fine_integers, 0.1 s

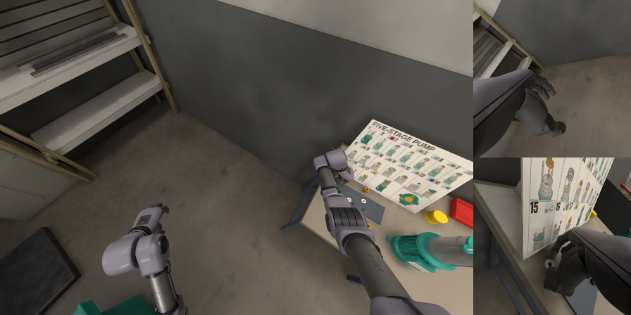R 479 -602 763, 0 0 -100, -34 -94 0, 6, tips 15 30 108, 22 58 110, 5 44 67, -11 40 59, -27 38 55. L 346 262 915, -1 6 -100, -100 2 1, 59, tips 15 -10 125, 24 -84 126, 5 -84 125, -14 -85 122, -36 -84 109. Base. Camera 225 -9 1574, 48 -7 -87, -14 -99 0
47873,-60195,76323,-30906,5424,35,612,1545,2983,10821,2188,5831,10976,500,4358,6722,-1144,3997,5911,-2712,3751,5456,34626,26213,91452,-21772,22217,767,5949,1523,-967,12469,2387,-8417,12576,500,-8415,12512,-1417,-8484,12157,-3588,-8429,10940,0,0,0

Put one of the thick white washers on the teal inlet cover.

48014,-59912,78523,-30952,5154,36,0,1655,3440,10707,2194,5462,10805,500,4358,6496,-1143,4097,5784,-2711,3853,5295,34624,26201,91461,-21771,22216,764,5977,1527,-936,12469,2361,-8439,12575,500,-8420,12508,-1443,-8464,12156,-3553,-8441,10937,-14,-14,-1
